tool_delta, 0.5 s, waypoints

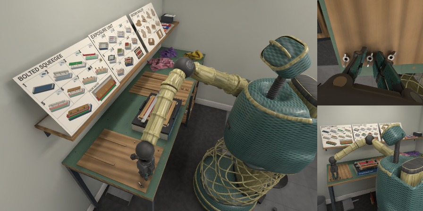R -49 906 435, 0 100 0, 65 0 76, 28. Camera 937, 1 68 74, 100 -2 0

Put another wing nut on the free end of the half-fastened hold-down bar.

R499500502500500501472
